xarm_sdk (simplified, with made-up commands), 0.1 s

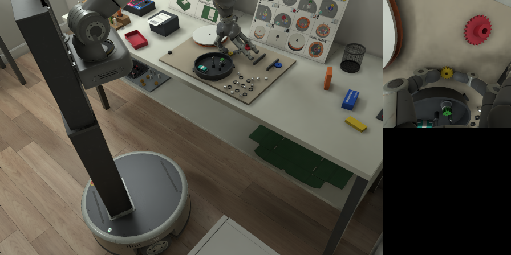R 681 104 858, 6 -9 -99, 55 -83 11, 25, tips 0 -26 158, 30 125 157, 0 23 160, -30 125 157. Base. Camera -29 -1152 1847, 24 65 -72, 90 -43 -9
arm.set_servo_cartesian([681.4, 103.6, 858.2, 173.9, -0.3, 33.4])
arm.set_gripper_position(141)
arm.move_thumb(0.0, -25.6, 158.0)
arm.move_index(30.3, 124.8, 156.7)
arm.move_middle(0.0, 23.0, 159.8)
arm.move_ring(-30.3, 124.7, 157.0)
base.move(0.0, 0.0, 0.0)

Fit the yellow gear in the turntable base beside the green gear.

arm.set_servo_cartesian([681.4, 103.6, 858.3, 173.9, -0.3, 33.4])
arm.set_gripper_position(87)
arm.move_thumb(0.0, -20.6, 158.0)
arm.move_index(30.3, 124.9, 156.6)
arm.move_middle(0.0, 18.0, 159.8)
arm.move_ring(-30.3, 124.8, 157.2)
